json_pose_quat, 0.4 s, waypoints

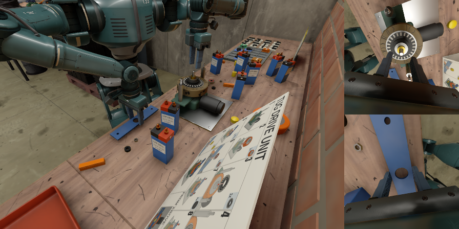R 307 -127 881, 0 1 -100, -95 -30 0, 48. L 331 155 1062, 0 0 -100, 98 -21 0, 40. Base. Camera 789 -303 1315, -62 46 -64, 59 80 1
{"right": {"position": [0.307, -0.127, 0.881], "rotation": [0.003, -0.805, 0.593, 0.002], "gripper": 0.048}, "left": {"position": [0.331, 0.155, 1.062], "rotation": [0.002, 0.779, 0.627, 0.001], "gripper": 0.040}, "base": [0.000, 0.000, 0.000]}

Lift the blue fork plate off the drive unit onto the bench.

{"right": {"position": [0.307, -0.127, 0.870], "rotation": [0.004, -0.805, 0.593, 0.001], "gripper": 0.038}}
